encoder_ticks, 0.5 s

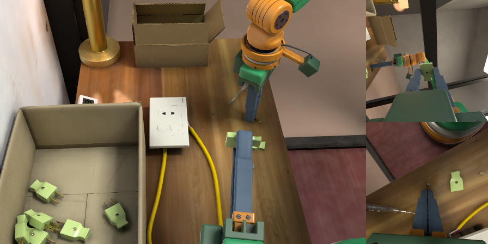R joints -29 90 5 124 77 -70 69, 257 -306 13, 0 1 -100, 55 83 1, 0. L joints 22 7 -12 92 110 -81 20, 332 -59 228, -14 -97 19, 1 19 98, 25. Torso joints 414. Camera 423 257 642, -4 -66 -75, -100 5 1
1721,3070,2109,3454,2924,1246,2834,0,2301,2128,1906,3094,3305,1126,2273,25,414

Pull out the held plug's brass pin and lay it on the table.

1721,3071,2108,3453,2925,1249,2833,30,2301,2128,1906,3094,3304,1126,2273,0,414
